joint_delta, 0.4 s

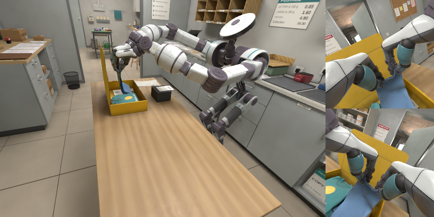R joints -31 145 64 75 89 -30 38, 1023 -139 205, 27 23 -93, 93 20 32, 0, tips 20 50 153, 31 64 155, 4 63 154. L joints 121 17 -66 69 51 -59 42, 1025 -68 204, 27 -23 -93, -93 20 -32, 0, tips 19 -50 154, 30 -65 156, 5 -65 154. Torso joints 295. Base. Camera 1178 958 525, -37 -77 -52, -92 40 7

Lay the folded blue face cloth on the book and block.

R474502491492396571585500t507539481i496472487m503487493 L476502492494443570523501t507459480i498529486m502512494 T499 B500500500
